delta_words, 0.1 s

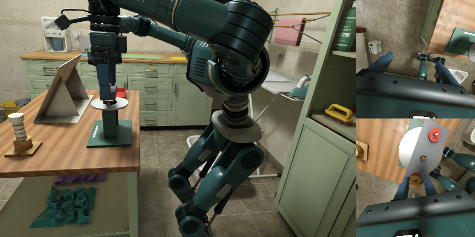R -255 229 820, 0 100 1, 69 -1 72, 35. L -160 148 523, -1 100 0, -15 0 99, 110. Base. Camera 469, 2 40 92, 100 -6 0

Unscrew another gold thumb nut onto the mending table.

R right 0 cw 29 L right 0
